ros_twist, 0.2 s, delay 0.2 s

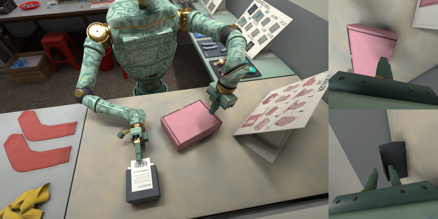R 705 -227 76, 98 -19 -5, -5 2 -100, 30. L 644 129 153, 3 -18 -98, 99 13 0, 0. Base. Camera 941 -187 681, -58 19 -79, 35 94 -3

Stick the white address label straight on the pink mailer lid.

right_twist: {linear: {x: 0.002, y: 0.000, z: 0.000}, angular: {x: 0.00, y: 0.00, z: 0.00}}
right_gripper: {position: 0.003}
left_twist: {linear: {x: 0.000, y: 0.000, z: 0.000}, angular: {x: 0.00, y: 0.00, z: 0.00}}
left_gripper: {position: 0.000}
cmd_vel: {linear: {x: 0.000, y: 0.000}, angular: {z: 0.00}}
